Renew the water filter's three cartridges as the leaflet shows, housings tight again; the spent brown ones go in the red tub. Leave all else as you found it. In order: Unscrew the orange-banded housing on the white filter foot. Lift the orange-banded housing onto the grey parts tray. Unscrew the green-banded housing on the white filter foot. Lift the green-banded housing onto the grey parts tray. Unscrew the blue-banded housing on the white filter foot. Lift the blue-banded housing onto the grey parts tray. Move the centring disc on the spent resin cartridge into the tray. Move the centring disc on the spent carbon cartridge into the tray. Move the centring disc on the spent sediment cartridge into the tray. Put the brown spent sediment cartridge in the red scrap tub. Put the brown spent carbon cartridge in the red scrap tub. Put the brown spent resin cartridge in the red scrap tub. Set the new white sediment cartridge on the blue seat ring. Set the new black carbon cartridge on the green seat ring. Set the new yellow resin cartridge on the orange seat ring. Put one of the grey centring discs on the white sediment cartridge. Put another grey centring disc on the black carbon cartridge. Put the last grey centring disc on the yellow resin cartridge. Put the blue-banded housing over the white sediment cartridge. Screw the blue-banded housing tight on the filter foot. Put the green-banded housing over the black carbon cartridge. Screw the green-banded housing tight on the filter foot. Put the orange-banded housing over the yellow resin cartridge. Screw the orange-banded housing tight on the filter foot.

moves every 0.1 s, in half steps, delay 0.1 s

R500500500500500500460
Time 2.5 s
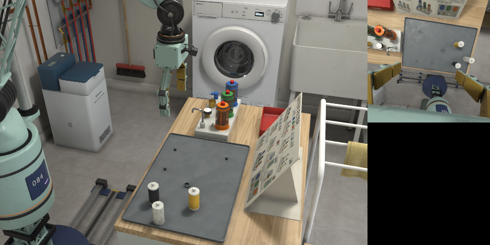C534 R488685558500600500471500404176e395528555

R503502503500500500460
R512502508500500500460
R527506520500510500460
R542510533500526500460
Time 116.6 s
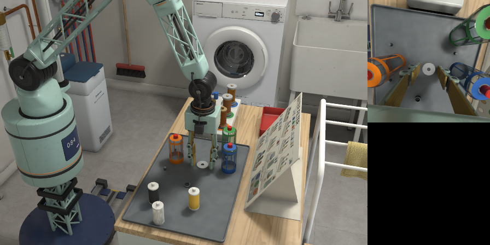C534 R514753558500600500596500471062e459565576

R500480500
R502454506
R506428517
R512408534
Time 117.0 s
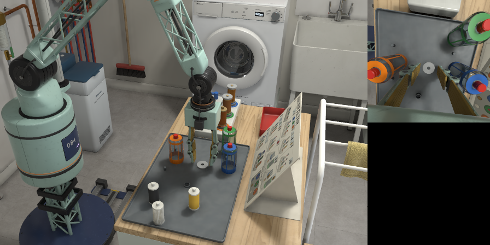C534 R515747559501600500596499471062e457562577

R519404551501500502500
R526410565
R531414572
R534422581
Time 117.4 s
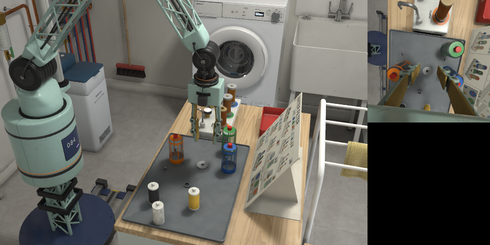C534 R519727570501600500596499471062e447551586

R538436591
R541450598
R543466604
R544476607
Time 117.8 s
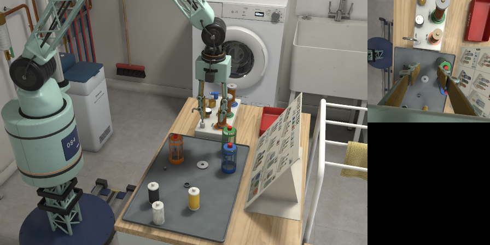C534 R526714588500600499596500471062e443546598

R543484610
R543490610
R545496611
R545500611
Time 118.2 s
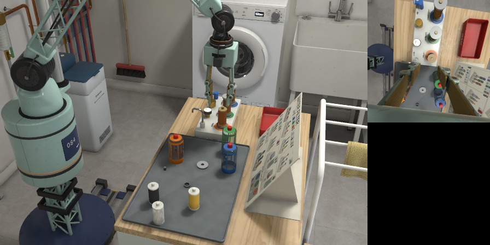C534 R534711610500600499596500471062e446547610

R542502608
R538506597
R534512581
R524516559
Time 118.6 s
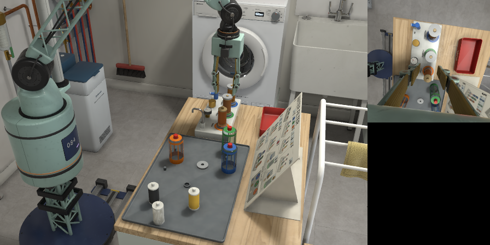C534 R542712631499600499596500471062e451552622

R513518536
R506516517
hold
hold
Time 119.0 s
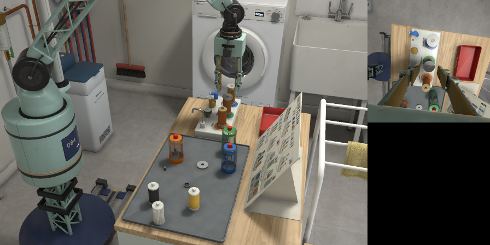C534 R545715638499600499596500471062e455555627

hold
R502508499
R502518499
R500528500
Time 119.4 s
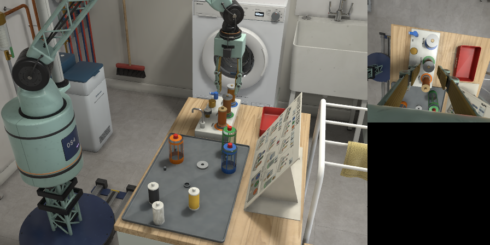C534 R545715638500600500596500471062e455555626

R500530500
R500524500
R500516500
hold
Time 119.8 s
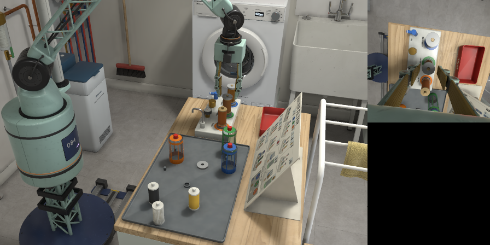C534 R545721638500600500596500471062e457558627

hold
hold
R500500500500500500474
hold
hold
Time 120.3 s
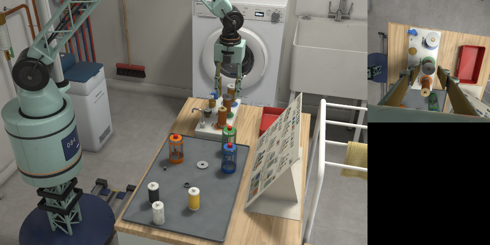C534 R545721638500600500596500471062e458558627

hold
hold
hold
hold
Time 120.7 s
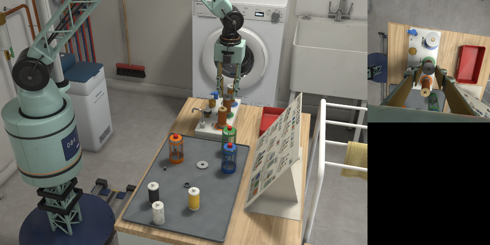C534 R545721638500600500596500471045e458558627

hold
R500486500
R499470498
R491450493
R482446481
R460462461
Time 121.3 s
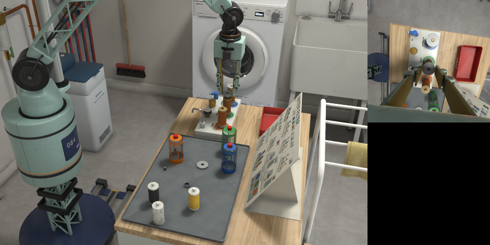C534 R545716638500600500596500471045e454555626

R442484442
R426500427
R419502419
R416502418
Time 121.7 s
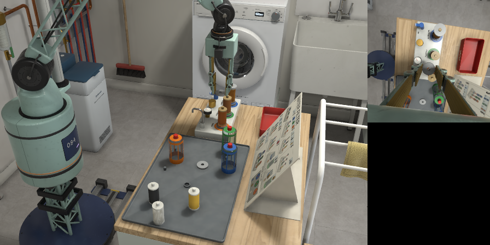C534 R534711627501600501596499471045e445547620

R418506417
R416510418
R419514419
R429530430
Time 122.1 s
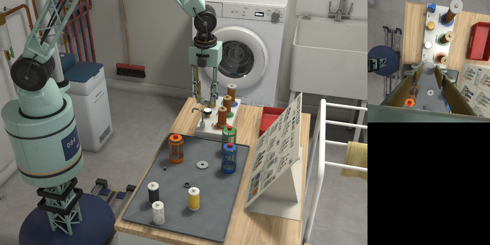C534 R517712610502600501596499471045e436540610

R442550442
R456578456
R466596466
R475602473
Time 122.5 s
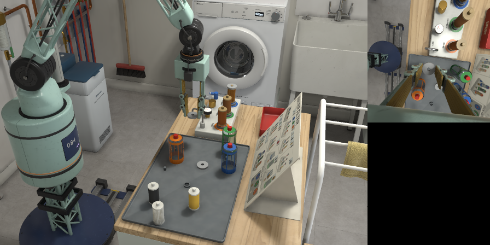C534 R504722597500600501596500471045e436541603

R480598480
R484584485
R490574491
R494558496
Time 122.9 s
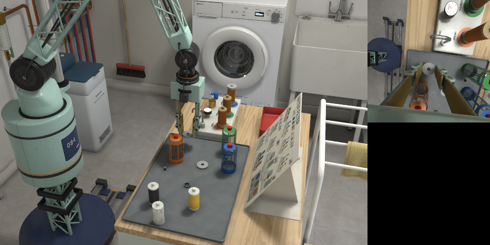C534 R500742592499600501596501471045e449551599

R497546499
R500530500
R500518500
R500508500
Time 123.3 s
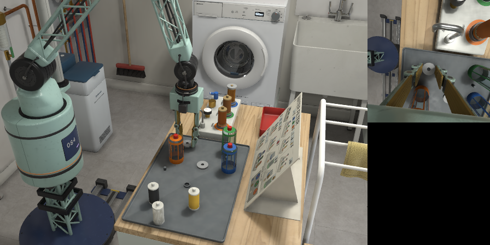C534 R499752592500600500596500471045e457558597

hold
hold
R500500500500500500517
hold
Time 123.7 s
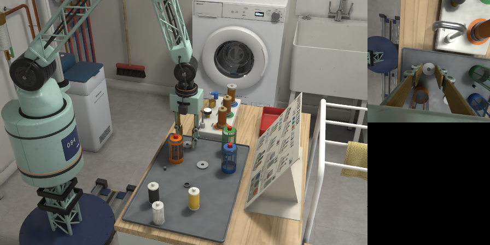C534 R499753592500600500596500471045e458558597

hold
hold
hold
hold
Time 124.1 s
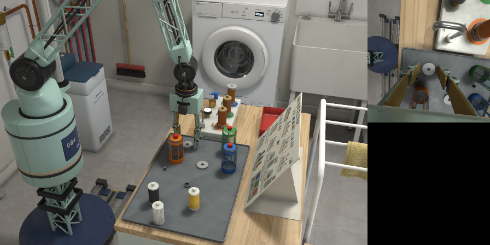C534 R499753592500600500596500471062e457558597

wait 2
R500498500
R500488500
R500472500
R500444500
R500420500
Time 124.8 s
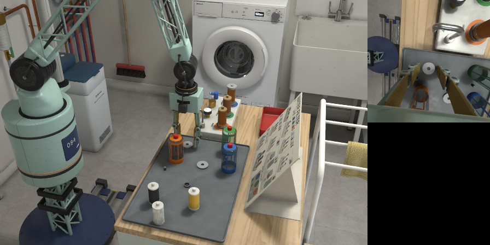C534 R499750592500600500596500471062e455556598

R500400500
R501394502
R508396510
R517402522
